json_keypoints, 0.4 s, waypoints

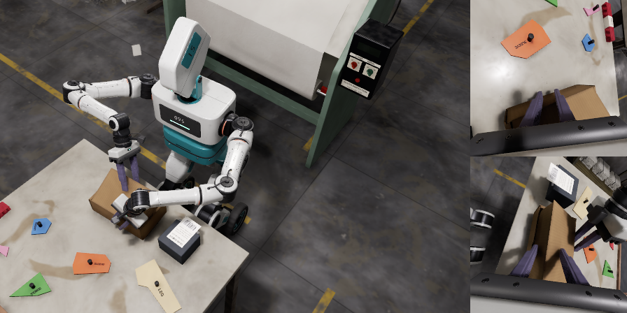R 449 -27 127, 36 35 -87, 92 0 39, 57. L 587 14 66, 11 -47 -87, -6 -88 47, 31. Base. Camera 1090 759 1513, -56 -29 -78, -51 86 5
{"right": {"points": [405.2, -68.9, 230.4, 413.0, -27.4, 111.6, 484.5, -27.4, 141.6]}, "left": {"points": [574.5, 70.9, 170.7, 585.8, -8.2, 77.7, 588.9, 36.4, 53.9]}, "base": [0.0, 0.0, 0.000]}

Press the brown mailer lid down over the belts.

{"right": {"points": [422.7, -69.8, 222.0, 396.2, -29.1, 104.6, 479.1, -29.0, 115.7]}, "left": {"points": [573.9, 70.5, 169.3, 584.9, -8.5, 76.1, 587.9, 36.0, 52.4]}, "base": [0.0, -0.1, 0.000]}
